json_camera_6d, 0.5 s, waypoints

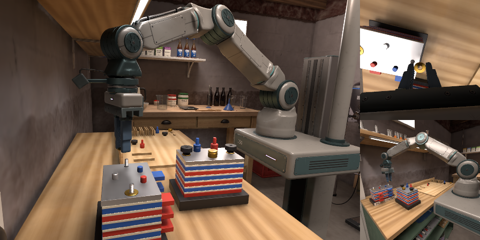R -131 58 525, -3 99 17, -58 -16 80, 23. Base. Camera 1180, 4 -98 -17
{"arm": {"position": [-0.131, 0.058, 0.525], "rotation": [-0.815, 0.071, -0.575, -0.579, -0.155, 0.801], "gripper": 0.023}, "base": [0.000, 0.000, 0.000]}

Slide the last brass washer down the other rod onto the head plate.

{"arm": {"position": [-0.129, 0.067, 0.504], "rotation": [-0.778, 0.073, -0.624, -0.627, -0.154, 0.763], "gripper": 0.021}, "base": [0.000, 0.000, 0.000]}
